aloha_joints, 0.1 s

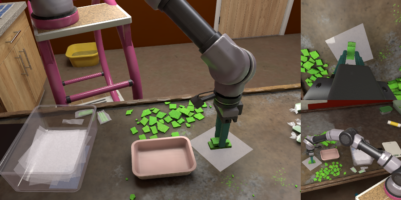R joints -20 76 14 53 -33 62 -55, 907 233 30, 0 0 -100, 95 -31 0, 26. Camera 1319 -141 584, -74 29 -61, 40 92 -4
[-0.345, 1.327, 0.239, 0.919, -0.580, 1.076, -0.965, 0.32]

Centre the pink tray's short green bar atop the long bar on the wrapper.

[-0.345, 1.336, 0.238, 0.915, -0.579, 1.068, -0.963, 0.26]
